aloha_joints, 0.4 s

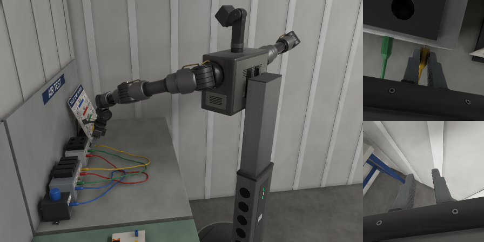R joints 37 110 -76 135 0 -28 97, 390 -532 1167, 76 -5 -64, -7 -100 0, 28. L joints 74 27 -101 37 -57 -15 149, 692 463 959, 26 30 -92, 75 -66 -1, 13. Torso joints 928. Base. Camera -650 1263 1710, 59 -71 -38, -77 -64 0
[1.291, 0.471, -1.760, 0.639, -0.987, -0.256, 2.609, 0.12, 0.638, 1.919, -1.331, 2.356, 0.003, -0.497, 1.695, 0.26, 0.928, 0.000, 0.000, 0.000]

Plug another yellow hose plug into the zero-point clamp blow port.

[1.279, 0.428, -1.775, 0.503, -0.939, -0.205, 2.538, 0.00, 0.636, 1.912, -1.314, 2.361, -0.017, -0.510, 1.706, 0.26, 0.928, 0.000, 0.000, 0.000]
